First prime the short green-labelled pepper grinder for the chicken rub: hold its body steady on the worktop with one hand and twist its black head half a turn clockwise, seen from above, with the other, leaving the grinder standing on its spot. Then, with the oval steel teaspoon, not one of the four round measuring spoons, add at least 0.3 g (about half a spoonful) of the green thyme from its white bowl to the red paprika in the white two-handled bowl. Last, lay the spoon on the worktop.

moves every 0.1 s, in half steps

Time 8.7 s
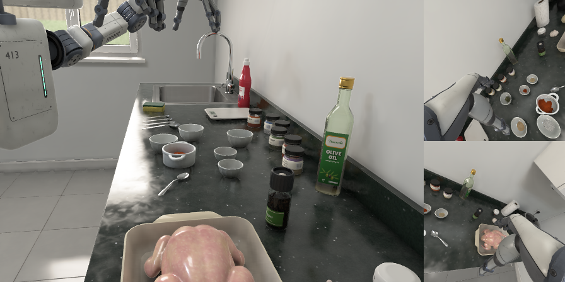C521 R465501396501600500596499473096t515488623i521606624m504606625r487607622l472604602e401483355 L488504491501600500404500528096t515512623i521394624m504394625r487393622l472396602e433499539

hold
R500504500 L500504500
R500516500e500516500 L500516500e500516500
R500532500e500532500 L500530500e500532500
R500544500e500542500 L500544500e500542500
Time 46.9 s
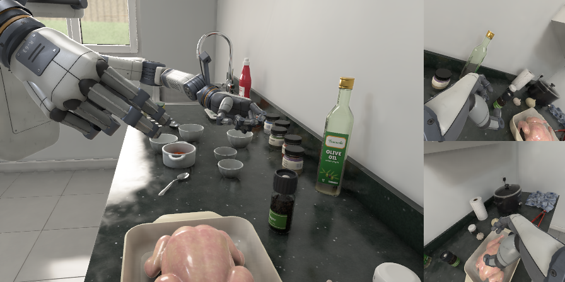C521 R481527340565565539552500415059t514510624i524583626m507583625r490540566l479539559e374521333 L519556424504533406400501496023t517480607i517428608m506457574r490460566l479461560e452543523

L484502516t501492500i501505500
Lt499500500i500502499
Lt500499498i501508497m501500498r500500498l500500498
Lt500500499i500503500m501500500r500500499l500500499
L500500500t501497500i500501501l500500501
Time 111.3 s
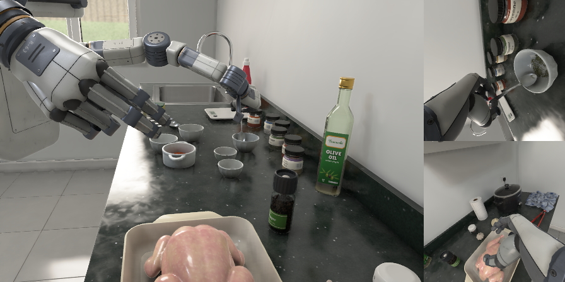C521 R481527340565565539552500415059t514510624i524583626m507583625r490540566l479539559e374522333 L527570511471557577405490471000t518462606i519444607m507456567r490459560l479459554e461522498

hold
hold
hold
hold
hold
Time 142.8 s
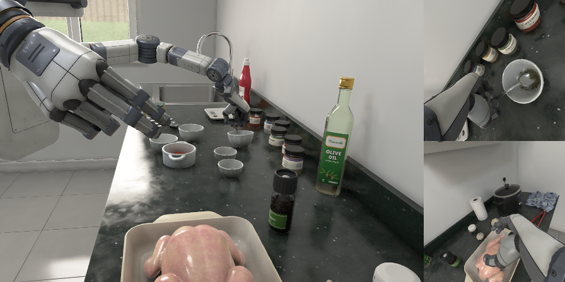C521 R481527340565565539552500415059t514510624i524583626m507583625r490540566l479539559e374522333 L524587519482596520404487477000t518463606i519444607m507456567r490459560l479459554e447524531

hold
hold
hold
hold
hold
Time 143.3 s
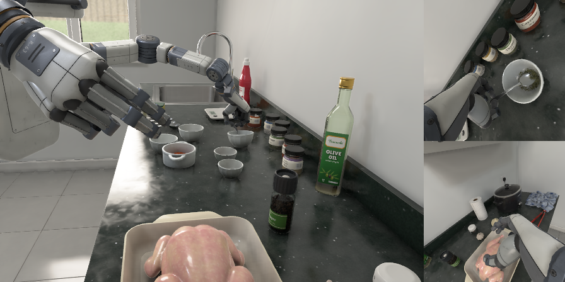C521 R481527340565565539552500415059t514510624i524583626m507583625r490540566l479539559e374522333 L524587519482596520404487477000t518463606i519444607m507456567r490459560l479459554e447524531

hold
hold
hold
hold
hold
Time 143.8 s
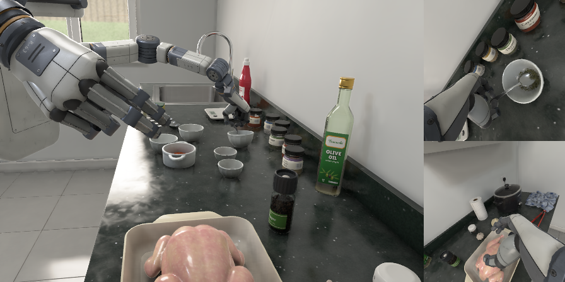C521 R481527340565565539552500415059t514510624i524583626m507583625r490540566l479539559e374522333 L524587519482596520404487477000t518463606i519444607m507456567r490459560l479459554e447524531

hold
hold
hold
hold
hold
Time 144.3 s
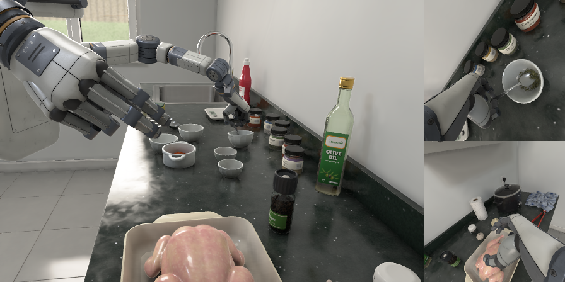C521 R481527340565565539552500415059t514510624i524583626m507583625r490540566l479539559e374522333 L524587519482596520404487477000t518463606i519444607m507456567r490459560l479459554e447524531

hold
hold
hold
hold
hold
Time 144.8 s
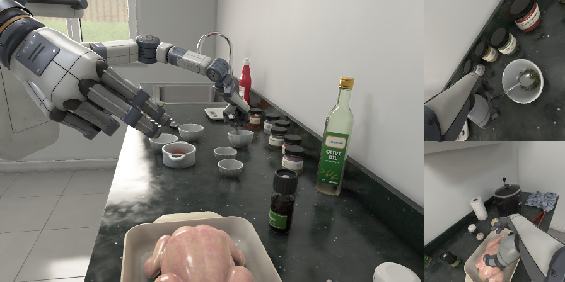C521 R481527340565565539552500415059t514510624i524583626m507583625r490540566l479539559e374522333 L524587519482596520404487477000t518463606i519444607m507456567r490459560l479459554e447524531

hold
hold
hold
hold
hold
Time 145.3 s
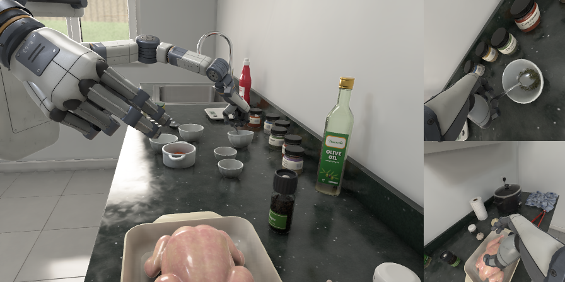C521 R481527340565565539552500415059t514510624i524583626m507583625r490540566l479539559e374522333 L524587519482596520404487477000t518463606i519444607m507456567r490459560l479459554e447524531

hold
hold
hold
hold
hold
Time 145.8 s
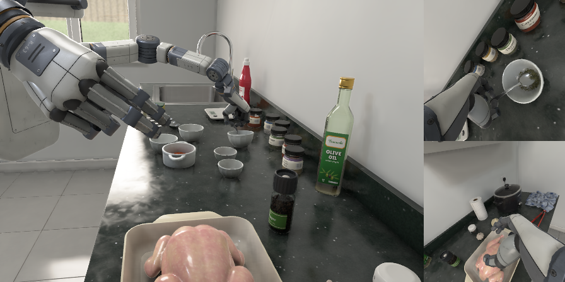C521 R481527340565565539552500415059t514510624i524583626m507583625r490540566l479539559e374522333 L524587519482596520404487477000t518463606i519444607m507456567r490459560l479459554e447524531

hold
hold
hold
hold
hold
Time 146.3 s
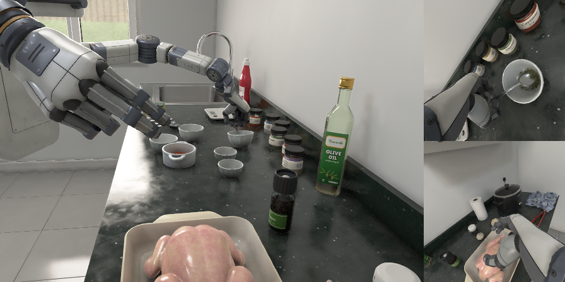C521 R481527340565565539552500415059t514510624i524583626m507583625r490540566l479539559e374522333 L524587519482596520404487477000t518463606i519444607m507456567r490459560l479459554e447524531

hold
hold
hold
hold
hold
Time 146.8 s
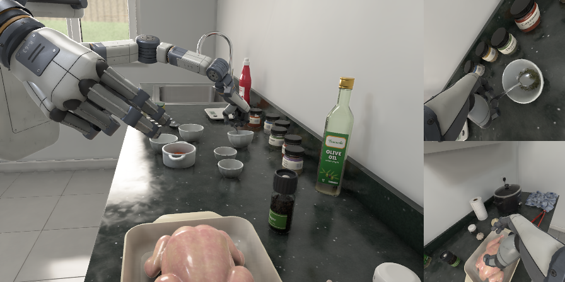C521 R481527340565565539552500415059t514510624i524583626m507583625r490540566l479539559e374522333 L524587519482596520404487477000t518463606i519444607m507456567r490459560l479459554e447524531

hold
hold
hold
hold
hold
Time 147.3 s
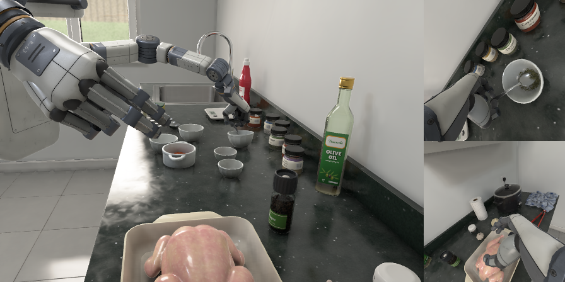C521 R481527340565565539552500415059t514510624i524583626m507583625r490540566l479539559e374522333 L524587519482596520404487477000t518463606i519444607m507456567r490459560l479459554e447524531

hold
hold
hold
hold
hold
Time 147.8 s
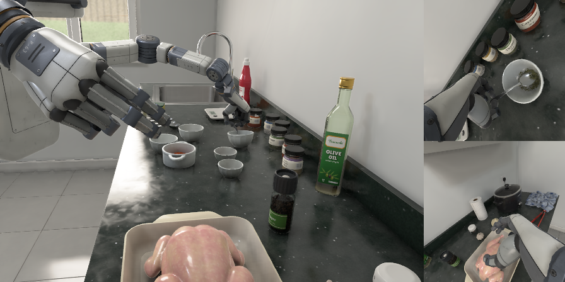C521 R481527340565565539552500415059t514510624i524583626m507583625r490540566l479539559e374522333 L524587519482596520404487477000t518463606i519444607m507456567r490459560l479459554e447524531

hold
hold
hold
hold
hold
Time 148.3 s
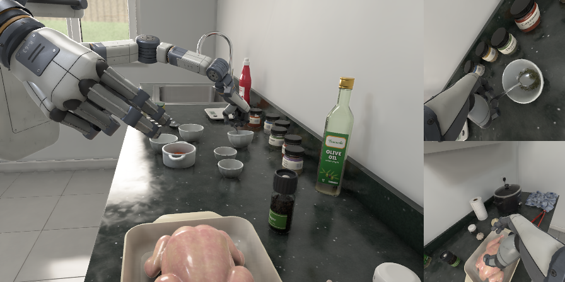C521 R481527340565565539552500415059t514510624i524583626m507583625r490540566l479539559e374522333 L524587519482596520404487477000t518463606i519444607m507456567r490459560l479459554e447524531

hold
hold
hold
hold
hold
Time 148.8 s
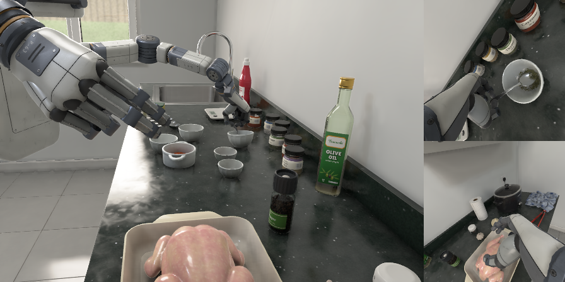C521 R481527340565565539552500415059t514510624i524583626m507583625r490540566l479539559e374522333 L524587519482596520404487477000t518463606i519444607m507456567r490459560l479459554e447524531

hold
hold
hold
hold
hold
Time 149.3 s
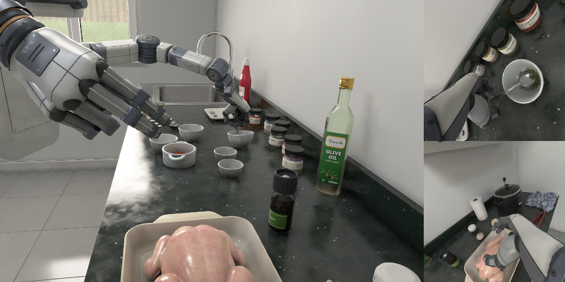C521 R481527340565565539552500415059t514510624i524583626m507583625r490540566l479539559e374522333 L524587519482596520404487477000t518463606i519444607m507456567r490459560l479459554e447524531

hold
hold
hold
hold
hold
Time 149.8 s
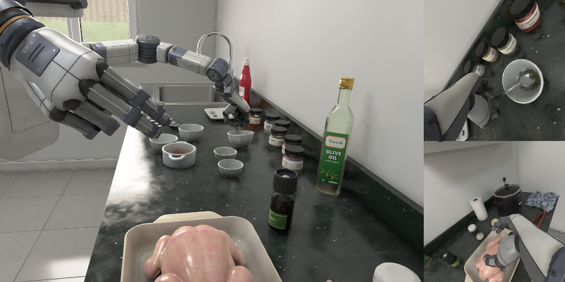C521 R481527340565565539552500415059t514510624i524583626m507583625r490540566l479539559e374522333 L524587519482596520404487477000t518463606i519444607m507456567r490459560l479459554e447524531

hold
hold
hold
hold
hold
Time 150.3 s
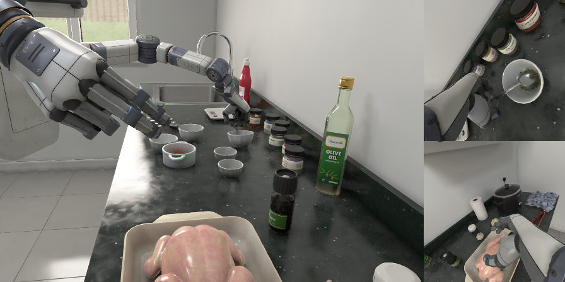C521 R481527340565565539552500415059t514510624i524583626m507583625r490540566l479539559e374522333 L524587519482596520404487477000t518463606i519444607m507456567r490459560l479459554e447524531

hold
hold
hold
L500498500
L500496500
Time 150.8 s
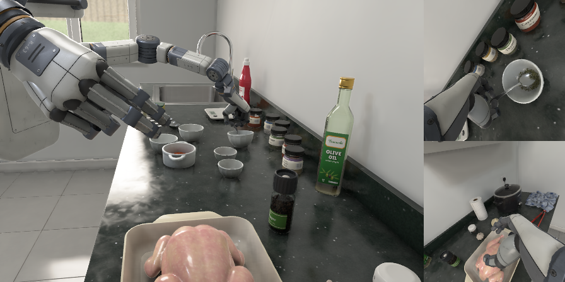C521 R481527340565565539552500415059t514510624i524583626m507583625r490540566l479539559e374522333 L524587519482596520404487477000t518463606i519444607m507456567r490459560l479459554e447524531

L500494500
L500492500
L500490502
L500488502
L500486502
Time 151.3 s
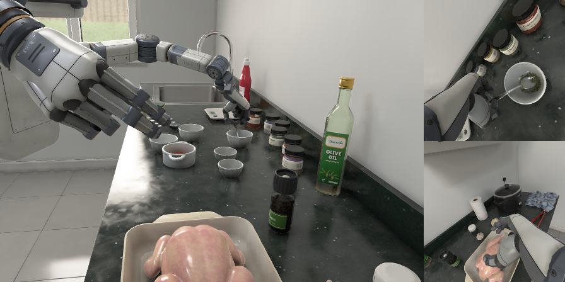C521 R481527340565565539552500415059t514510624i524583626m507583625r490540566l479539559e374522333 L524585519482596520404487477000t517462606i519444607m507456567r490459560l479459554e447524531

L498484504
L498482506
L498484506
L500490504t501497499i501503498
hold
